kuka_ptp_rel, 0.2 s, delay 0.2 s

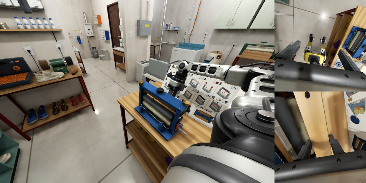R joints 74 95 -83 84 113 -84 -10, 326 -519 123, 2 35 -93, -5 -93 -35, 50. L joints 151 -5 -127 43 -22 113 -139, 403 15 531, 0 0 -100, 0 -100 0, 110. Torso joints 464. Base. Head -40 34. Camera 107 -57 496, 63 -53 -56, -64 -77 0

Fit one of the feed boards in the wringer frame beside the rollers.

R: PTP_REL {A1 -1.07, A2 0.50, A3 -1.05, A4 2.54, A5 0.85, A6 2.51, A7 1.03}
R: GRIP(42.9)
L: PTP_REL {A1 -0.06, A2 -0.04, A3 -0.01, A4 -0.10, A5 -0.01, A6 0.03, A7 -0.03}
